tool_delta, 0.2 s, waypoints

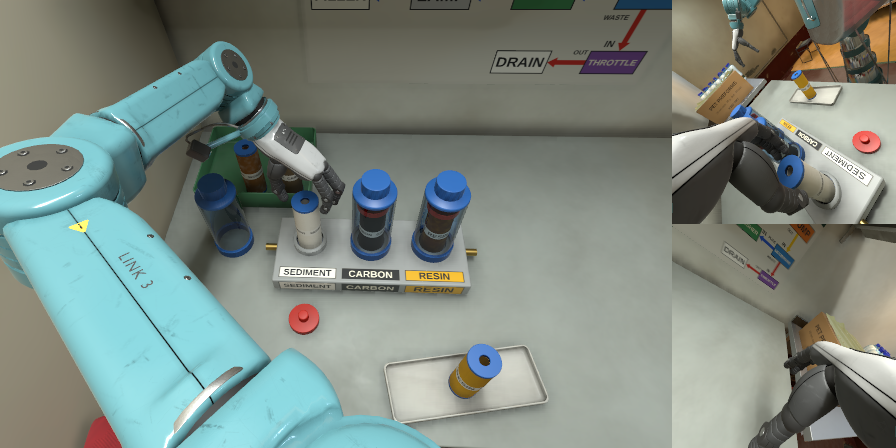R 513 413 138, 0 100 0, 53 0 85, 96, tips 15 -12 123, 21 106 124, 4 106 125. L -63 502 404, 0 100 0, -96 0 29, 56, tips 15 -11 124, 21 -82 125, 4 -83 125. Base. Camera 671, -2 82 58, 100 2 0

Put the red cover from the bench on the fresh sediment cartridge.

L512498477500500500501t500500500i500500500m500500500 B500500500
